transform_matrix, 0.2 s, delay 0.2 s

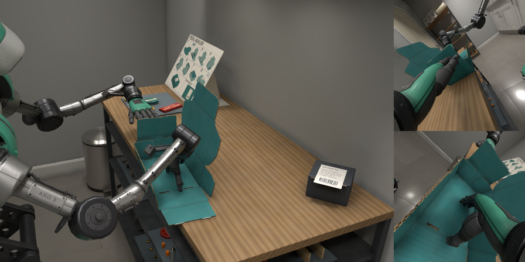R 591 -54 795, 7 2 -100, 6 100 2, 96, tips 16 -9 122, 21 106 124, 4 105 125, -13 107 121, -28 105 102. L 566 232 834, 0 -43 -90, -1 90 -43, 30, tips 55 -104 74, 26 -144 97, 5 -154 101, -18 -145 97, -40 -124 84. Base. Camera 216 -1054 1452, 37 83 -42, 91 -40 1
right matrix: -0.995 0.062 0.074 0.591 0.063 0.998 0.015 -0.054 -0.073 0.020 -0.997 0.795; gripper: 0.096; thumb: 0.016 -0.009 0.122; index: 0.021 0.106 0.124; middle: 0.004 0.105 0.125; ring: -0.013 0.107 0.121; little: -0.028 0.105 0.102
left matrix: -1.000 -0.011 0.005 0.566 -0.012 0.904 -0.427 0.232 0.001 -0.427 -0.904 0.834; gripper: 0.030; thumb: 0.055 -0.104 0.074; index: 0.026 -0.144 0.097; middle: 0.005 -0.154 0.101; ring: -0.018 -0.145 0.097; little: -0.040 -0.124 0.084
base: 0.000 0.000 0.000

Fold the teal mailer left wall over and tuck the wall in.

right matrix: -0.997 0.056 0.059 0.590 0.056 0.998 -0.007 -0.057 -0.059 -0.003 -0.998 0.784; thumb: 0.013 -0.008 0.122; middle: 0.006 0.101 0.127; little: -0.028 0.104 0.102
left matrix: -1.000 -0.012 0.005 0.567 -0.012 0.904 -0.427 0.229 0.001 -0.427 -0.904 0.834; index: 0.027 -0.144 0.097; middle: 0.004 -0.154 0.100; little: -0.041 -0.125 0.084
